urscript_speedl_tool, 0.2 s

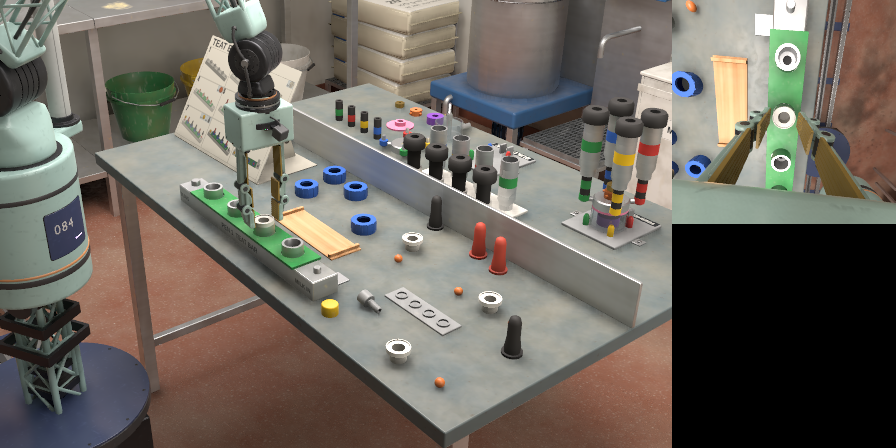R -158 840 1624, 0 100 0, -85 0 -53, 54. Base. Camera 939, 0 47 88, 100 0 0

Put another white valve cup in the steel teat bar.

speedl(in_tool([0.000, 0.000, -0.025, 0.00, 0.00, 0.00]), a=5)
rq_move(177)
set_base([0.000, 0.000, 0.00])
